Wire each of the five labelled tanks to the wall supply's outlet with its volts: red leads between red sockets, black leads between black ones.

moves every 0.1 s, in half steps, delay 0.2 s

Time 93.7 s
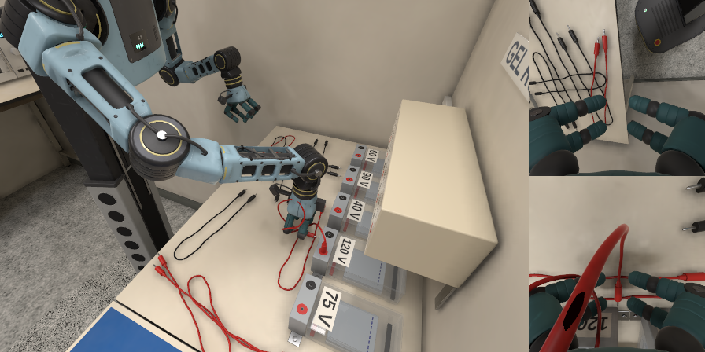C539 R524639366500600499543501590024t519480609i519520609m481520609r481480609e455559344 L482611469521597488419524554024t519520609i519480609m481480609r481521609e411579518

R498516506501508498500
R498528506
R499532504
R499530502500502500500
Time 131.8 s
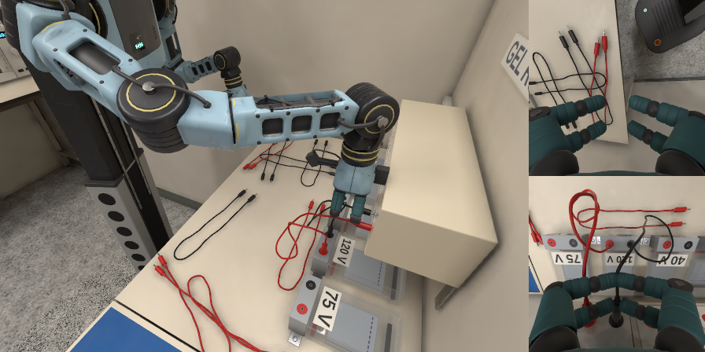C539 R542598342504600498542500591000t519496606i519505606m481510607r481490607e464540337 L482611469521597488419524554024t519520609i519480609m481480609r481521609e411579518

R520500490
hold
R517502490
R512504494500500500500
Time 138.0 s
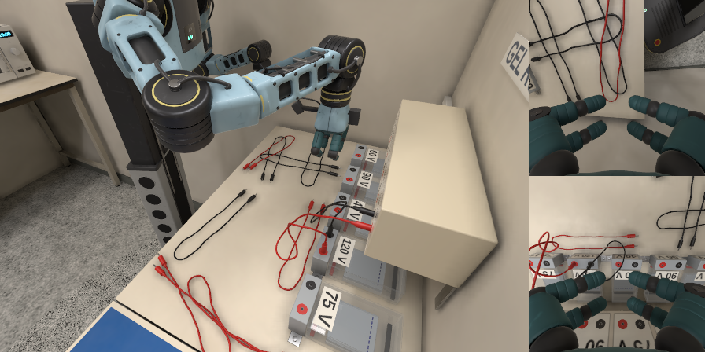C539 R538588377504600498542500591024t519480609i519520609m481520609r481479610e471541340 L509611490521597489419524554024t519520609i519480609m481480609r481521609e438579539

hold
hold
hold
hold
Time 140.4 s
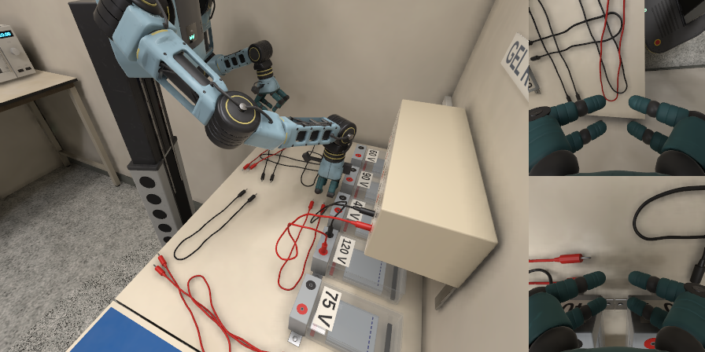C539 R549639402500600500544500590024t519480609i519520609m481520609r481480610e484560370 L509611490521597488419524554024t519520609i519480609m481480609r481521609e438579539

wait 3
R493508490
R488518476
R481526461
R477528453500502500500
R473524448
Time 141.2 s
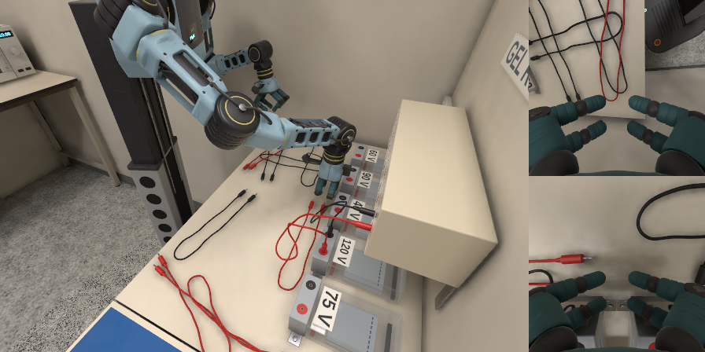C539 R548641401500600500544500590024t519480609i519520609m481520609r481480610e483560370 L509611490521597488419524554024t519520609i519480609m481480609r481521609e438579539

R472520450e479498467
R476512458
R481508469
R483504485
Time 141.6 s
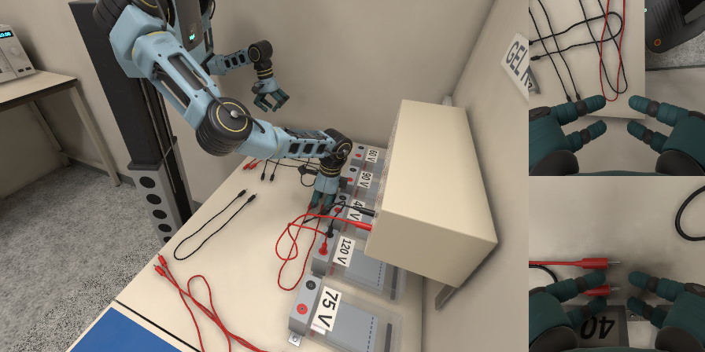C539 R545645393500600500544500590024t519480609i519520609m481520609r481480610e479561365 L509611490521597488419524554024t519520609i519480609m481480609r481521609e438579539

R481502499
R472502507500494500500
R462502512500488500500
R449502515500478500500t500499500
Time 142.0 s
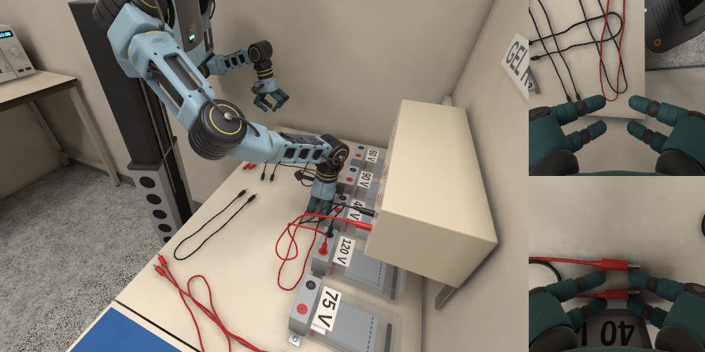C539 R542646389500600500544500590024t519480609i519520609m481520609r481480609e477561361 L509611490521597488419524554024t519520609i519480609m481480609r481521609e438579539

R439502515500472500500
R432502512502464501500
R430502508502462501500
R432502502502460501500
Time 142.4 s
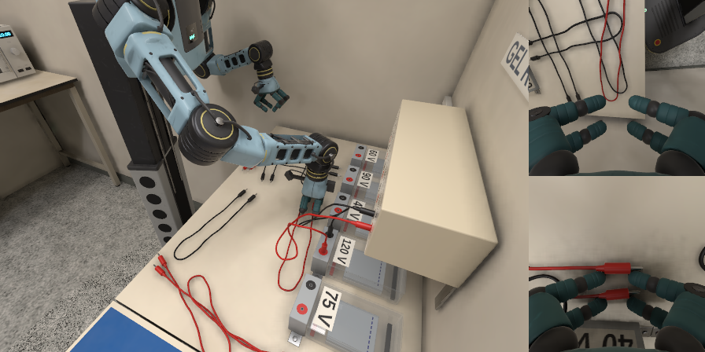C539 R535646391501600499535500594024t519480609i519520609m481520609r481480609e473561357 L509611490521597488419524554024t519520609i519480609m481480609r481521609e438579539

R437502501500464500500m500501500
R447502498499468502500
R460500498499474502500
R477494498500482503500t500500501
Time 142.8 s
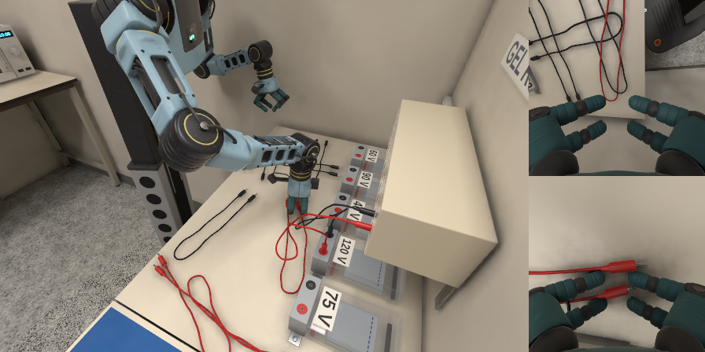C539 R525646392501600500516500599024t519480609i519520609m481520609r481480609e467560351 L509611490521597488419524554024t519520609i519480609m481480609r481521609e438579539

R493484500
R502464501
R502450501
R500458500
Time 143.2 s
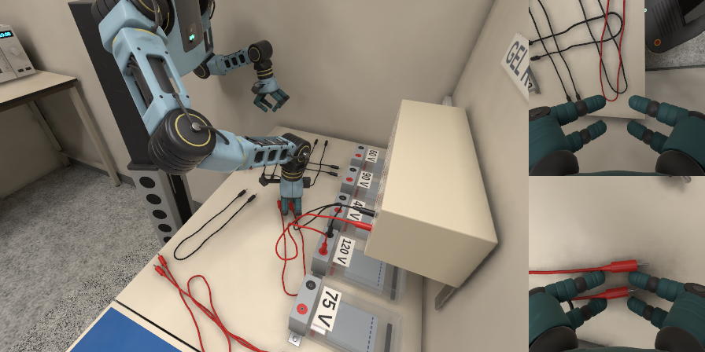C539 R519645391500600500501500600024t519480609i519520609m481520609r481480609e464558348 L509611490521597488419524554024t519520609i519480609m481480609r481521609e438579539

Rt500500499
R499492502500500500500
R499498502
hold
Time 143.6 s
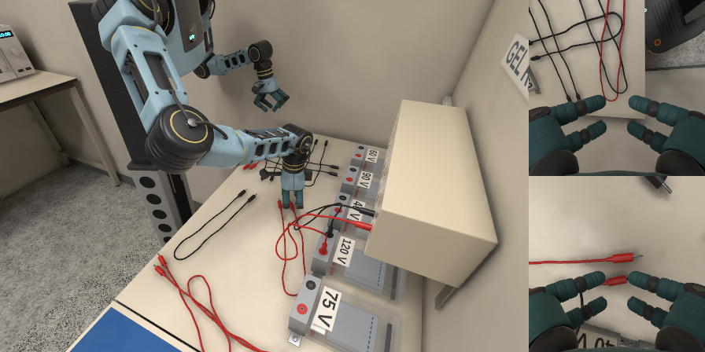C539 R519639391500600500501500600024t519480610i519520609m481521609r481480609e464556346 L509611490521597488419524554024t519520609i519480609m481480609r481521609e438579539

R495496504
R473484513
R448470527
R415458542
R393452551500496500500
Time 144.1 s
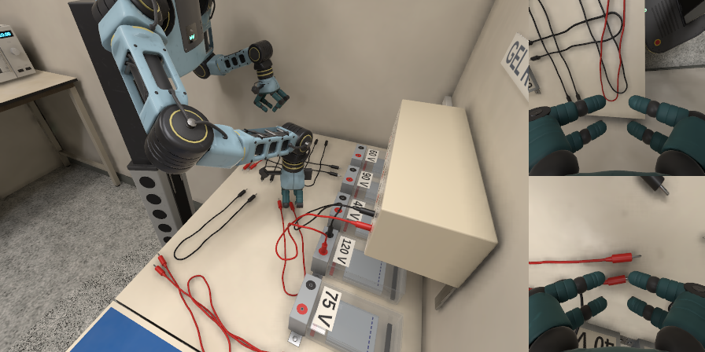C539 R518638392500600500501500600024t519480609i519520609m481521609r481480609e464556345 L509611490521597488419524554024t519520609i519480609m481480609r481521609e438579539

R390452548500480500500
R402460539500458500500
R424470526500436503500
R443478517500422503500
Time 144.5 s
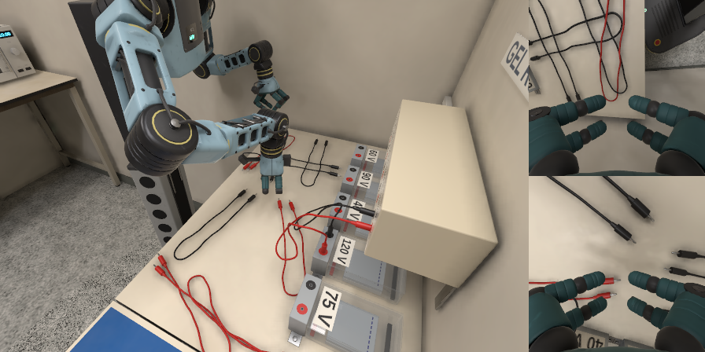C539 R503630399501600500498500600024t519480609i519520609m481521609r481480609e458553341 L509611490521597488419524554024t519520609i519480609m481480609r481521609e438579539

R456482510500416503500
R462484507500414500500
R466484505500412500500
R468484506500412500500
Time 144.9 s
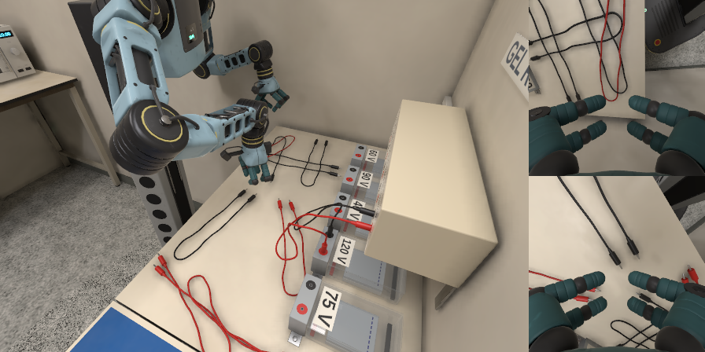C539 R491626403500600500457500590024t519480609i519520609m481521609r481480609e456550338 L509611490521597488419524554024t519520609i519480609m481480609r481521609e438579539

R469486505500412500500
R474490501500412500500e506480492
R495504494500414500500
R517518483500414500500
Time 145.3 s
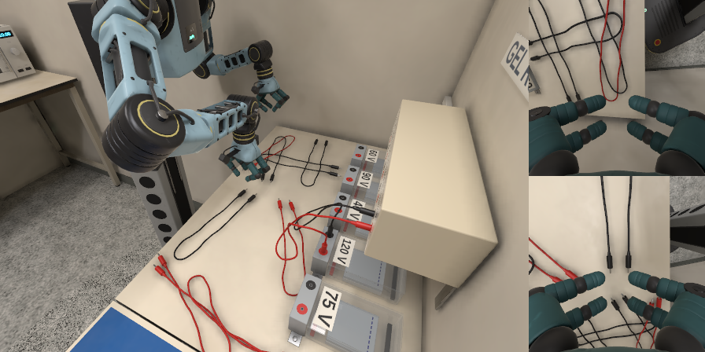C539 R486623403500600500418500557024t519480609i519520609m481521609r481480609e455548336 L509611490521597488419524554024t519520609i519480609m481480609r481521609e438579539

R541528475500414500500
R559532471500420500500
R583538462500442500500
R607544449500468500500
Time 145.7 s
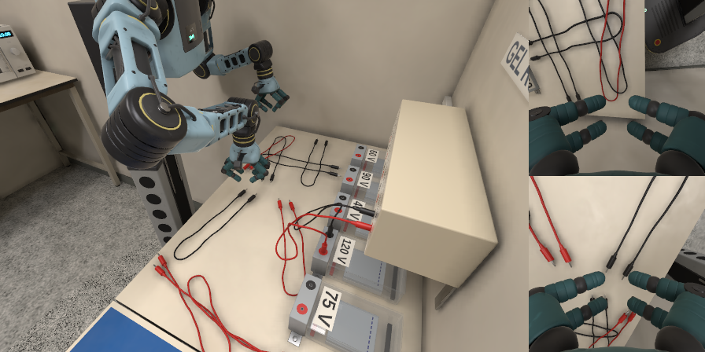C539 R488625401500600500400500509024t519480609i519520609m481521609r481480609e457545336 L509611490521597488419524554024t519520609i519480609m481480609r481521609e438579539

R624546440
R623544437
R610538444
R588532455500500497500
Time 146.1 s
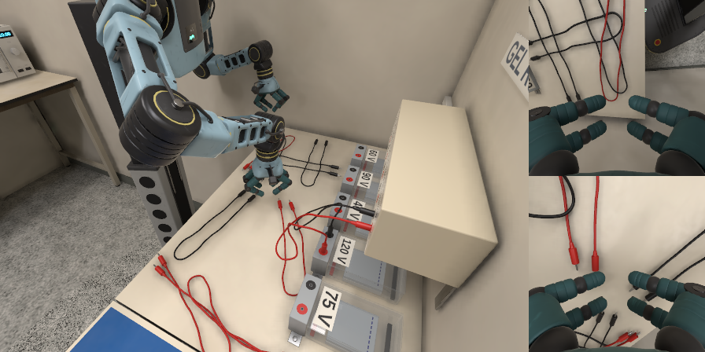C539 R504633393499600500402499482024t519480609i519520609m481521609r481480609e463546338 L509611490521597488419524554024t519520609i519480609m481480609r481521609e438579539

R555520473
hold
hold
hold
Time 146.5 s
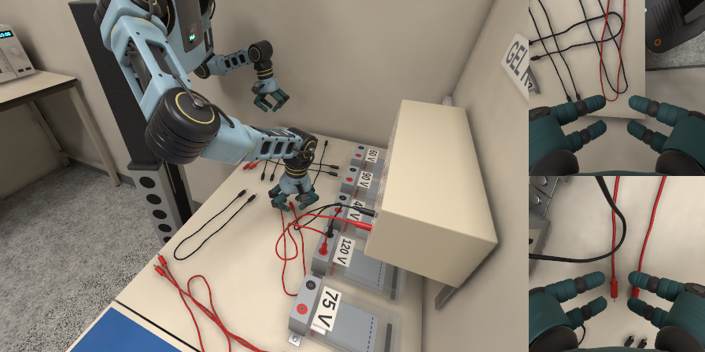C539 R521639385499600501402499482024t519480609i519520609m481521609r481480609e469548343 L509611490521597488419524554024t519520609i519480609m481480609r481521609e438579539

hold
R498508499485498497500
R498516499474498495500
R497526500475498494500
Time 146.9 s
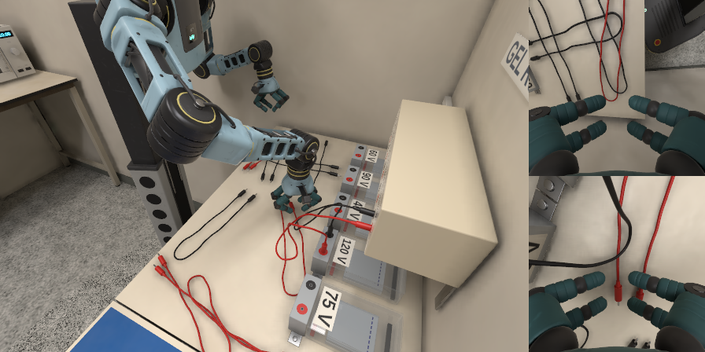C539 R522639385500600500402500482024t519480609i519520609m481521609r481480609e469548343 L509611490521597488419524554024t519520609i519480609m481480609r481521609e438579539

R497530500
R497528500
R497524500
hold
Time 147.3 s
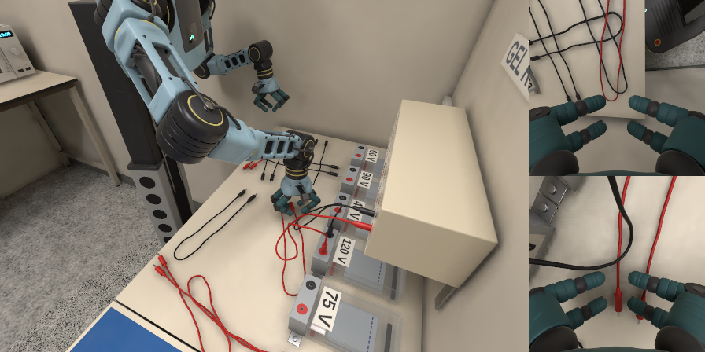C539 R522643384503599488402500481024t519480609i519520609m481521609r481480609e471551346 L509611490521597488419524554024t519520609i519480609m481480609r481521609e438579539

hold
Rm500500501
hold
hold
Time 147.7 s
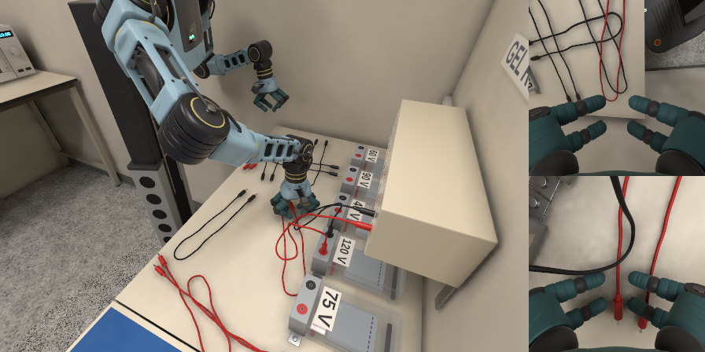C539 R522646384503599488402501481024t519480609i519520609m481520608r481480608e471552347 L509611490521597488419524554024t519520609i519480609m481480609r481521609e438579539

R497508500t500505500i500495500m500496501r500504501
R497510500
Rm500496501r500504501
R498510499497500500500t500505500i500495500m500496501r500504501
Rt500505500i500495500r500503501
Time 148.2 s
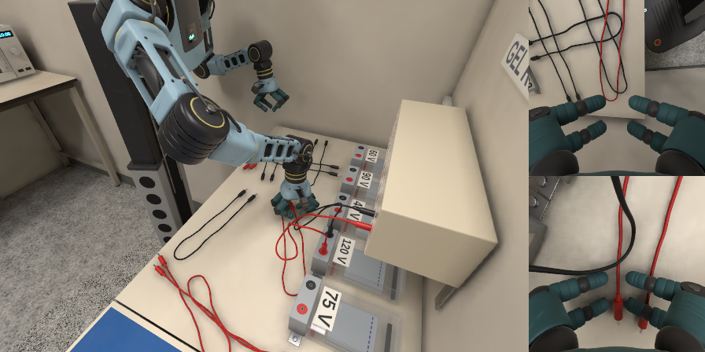C539 R522646384503599489402501481016t519484609i519517609m481517607r481483608e471552347 L509611490521597488419524554024t519520609i519480609m481480609r481521609e438579539

R498508499i500495500m500497502r500503502
Rt500505500i500495500m500497502r500503502
Rt500505500i500495500m500502502r500500502
Ri500495500r500497502
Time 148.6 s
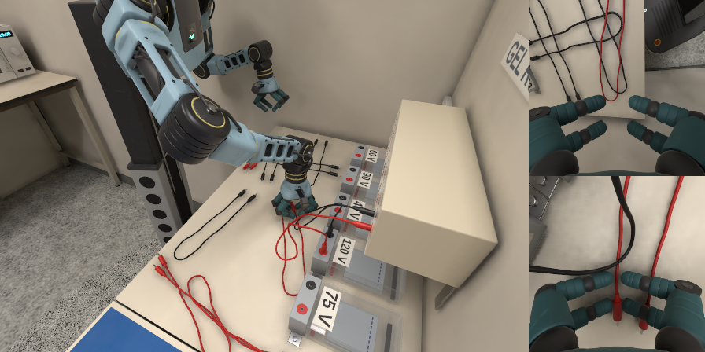C539 R522646384503599488402500481006t519489609i519512609m481513607r481488607e471552348 L509611490521597488419524554024t519520609i519480609m481480609r481521609e438579539

Rt500505500i500495500m500503502
Rt500501499i500498498m500499501r500501501
Rt500507494i500490491m500490495r500510495
Rt500512487i500481480m500481486r500519486
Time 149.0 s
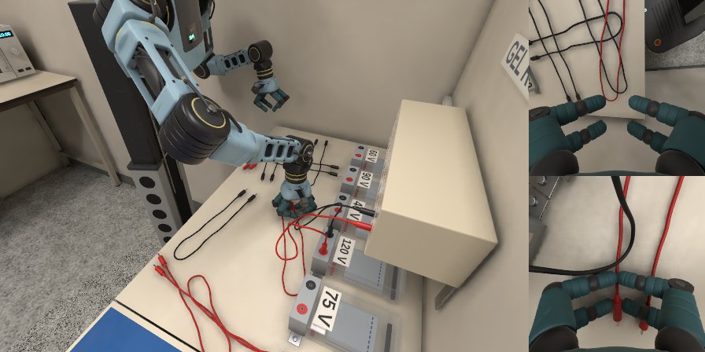C539 R522646384503599488402500481000t519494609i519507609m481513606r481488606e471552348 L509611490521597488419524554024t519520609i519480609m481480609r481521609e438579539

Rt500515484i500478474m500478479r500522479
Ri500478475m500479480r500521480
Ri500479476
Rm500480481
hold
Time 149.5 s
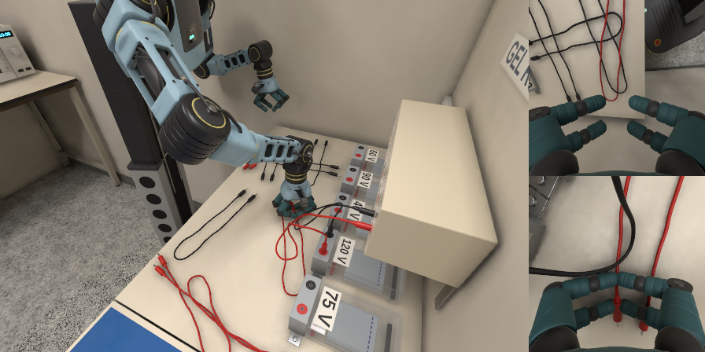C539 R522646384503599488402500481000t519495607i519506608m481510605r481490605e471552348 L509611490521597488419524554024t519520609i519480609m481480609r481521609e438579539

hold
R478484509502496501500
R456464522505492504500
R422452542509488504500
R394452556512488507500t500515486m500479480
R371458567512490507500
R366458568512494507500
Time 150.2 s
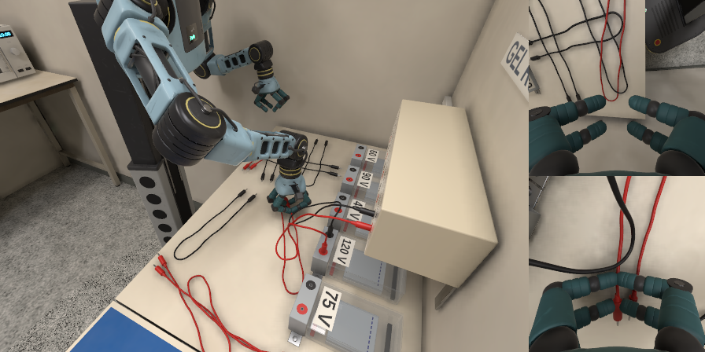C539 R516642387502600490403500477000t519495607i519506608m481510606r481491606e469550344 L509611490521597488419524554024t519520609i519480609m481480609r481521609e438579539

R382442552512514504500
R408424527508534499500r500521479
R457414488500550490500
R503418452488554479500
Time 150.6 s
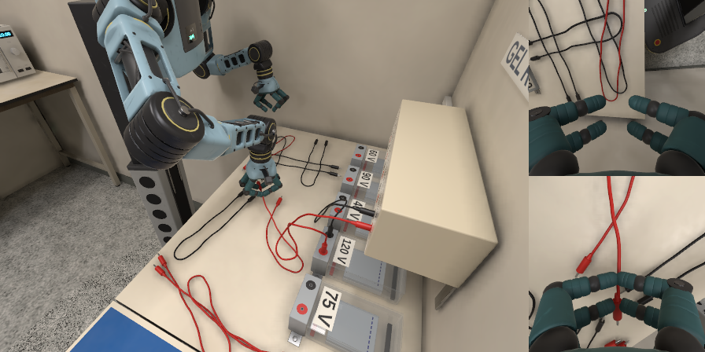C539 R495634398500600497403499475000t519495607i519506608m481510606r481490606e461548339 L509611490521597488419524554024t519520609i519480609m481480609r481521609e438579539

R545428429476540468500m500479479
R568438421464520461500
R578444421454502458500
R580448425445494457500
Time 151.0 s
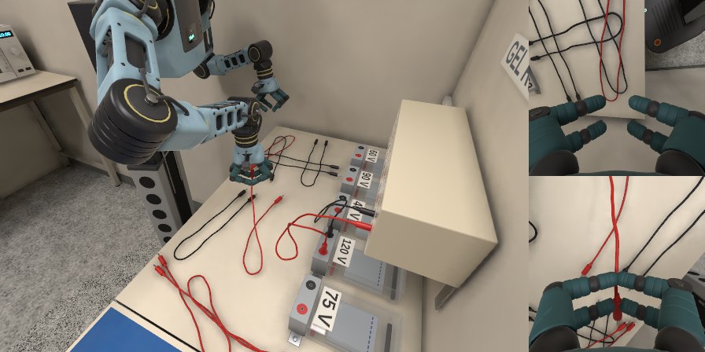C539 R493620393509599493400509502000t519495607i519506608m481510606r481490606e454541333 L509611490521597488419524554024t519520609i519480609m481480609r481521609e438579539

R580450432440490456500e528508513
R578454438438488457500
R577456442434484459500
R578460448431480462500
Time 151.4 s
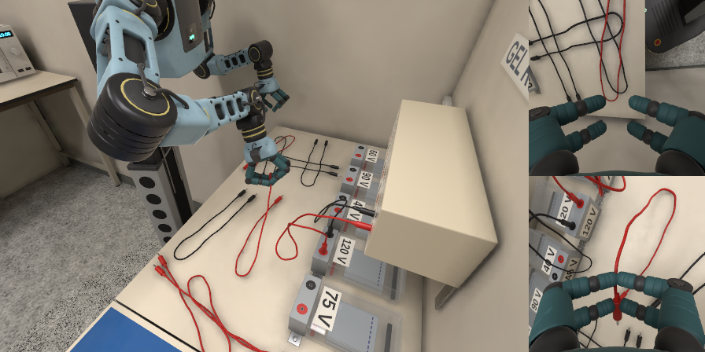C539 R507611379533588466406533495000t519495607i519506608m481510606r481490606e456540333 L509611490521597488419524554024t519520609i519480609m481480609r481521609e438579539

R579464456428476467500
R579468464424474472500
R579474474422474478500
R580480482420476484500
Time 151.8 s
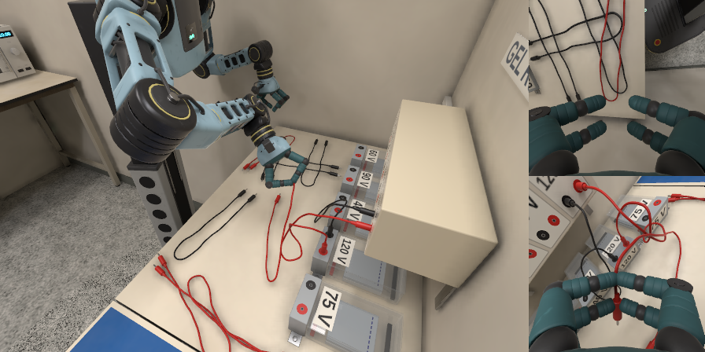C539 R521604369555560442417547470000t519495607i519506608m481510606r481490606e462543336 L509611490521597488419524554024t519520609i519480609m481480609r481521609e438579539

R585492493419480488500
R588504502417486491500
R585524516422496498500
R579540528429506502500
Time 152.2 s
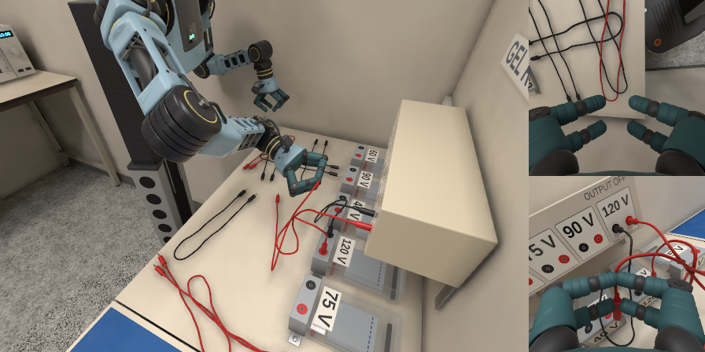C539 R535600365569523432428535440000t519495607i519506608m481510606r481490606e470548343 L509611490521597489419524554024t519520609i519480609m481480609r481521609e438579539

R561550532446512505500
R539550528464512506500
R519534519480508503500
R504518508
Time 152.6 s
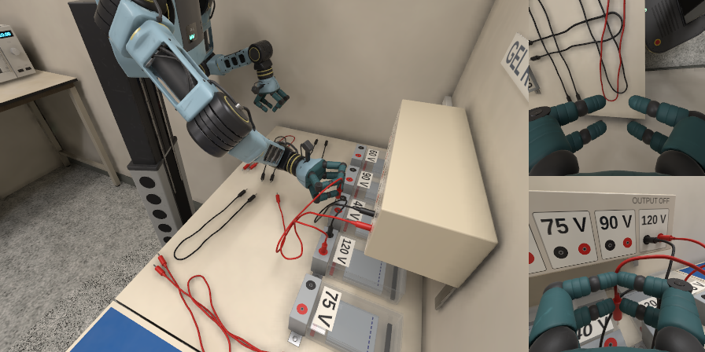C539 R548604367569495428429510431000t519495607i519506608m481510606r481490606e480558362 L509611490521597489419524554024t519520609i519480609m481480609r481521609e438579539

R499506502499500502500
hold
hold
hold
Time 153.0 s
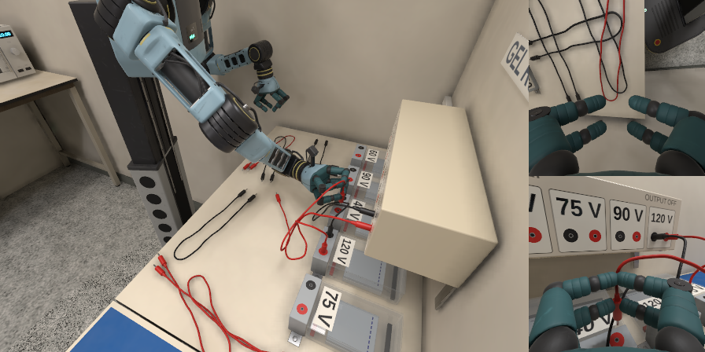C539 R552610371566487426425500434000t519495607i519506608m481510606r481490606e482562370 L509611490521597488419524554024t519520609i519480609m481480609r481521609e438579539

R499498502
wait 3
R499510502505500504500
R499522502508500506500
R499530502508500506500
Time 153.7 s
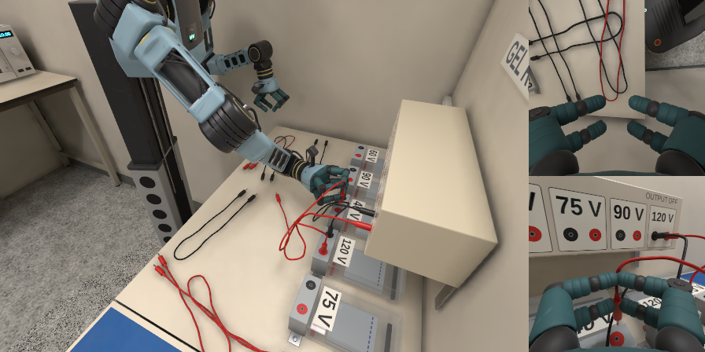C539 R552610371566488426426500433000t519495607i519506608m481510606r481490606e482562370 L509611490521597488419524554024t519520609i519480609m481480609r481521609e438579539

R497530500
R497524500
R498518499
hold
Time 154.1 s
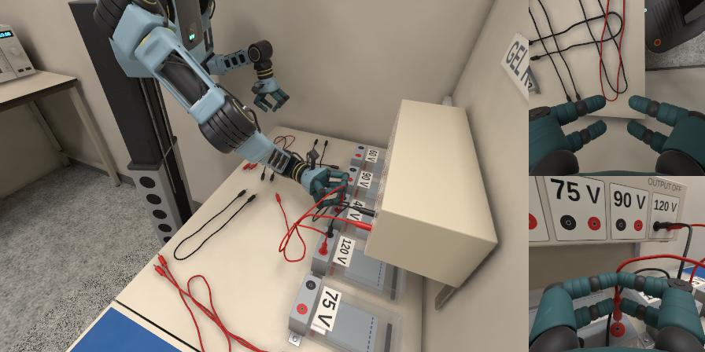C539 R552614371566492426425500433000t519495607i519506608m481510606r481490606e481563372 L509611490521597488419524554024t519520609i519480609m481480609r481521609e438579539

hold
hold
hold
R498510499
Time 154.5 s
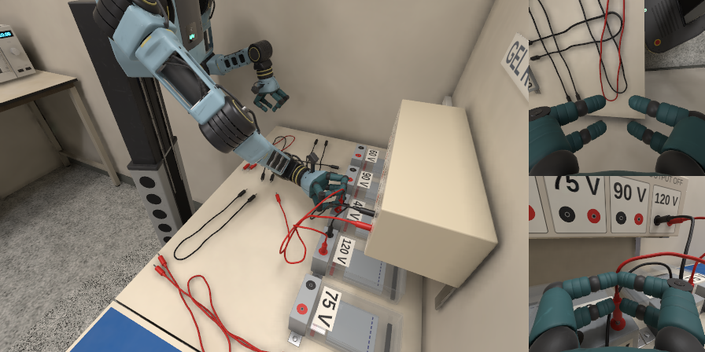C539 R552617371567492426426500433000t519495607i519506608m481510606r481490606e481564374 L509611490521597488419524554024t519520609i519480609m481480609r481521609e438579539

R498518499
R498526499
R498526499
R500524497
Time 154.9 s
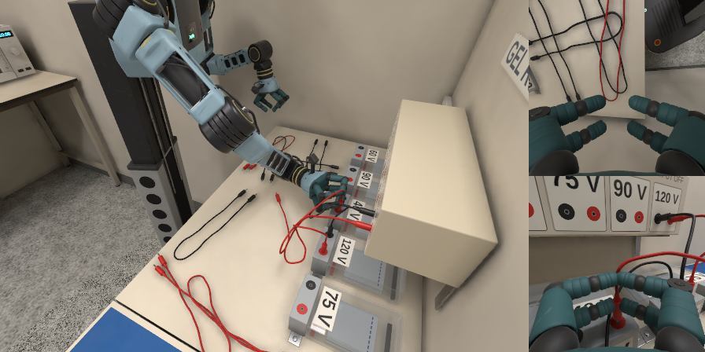C539 R552618371567493426426500433000t519495607i519506608m481510606r481490606e481565374 L509611490521597488419524554024t519520609i519480609m481480609r481521609e438579539

hold
hold
hold
R500508497
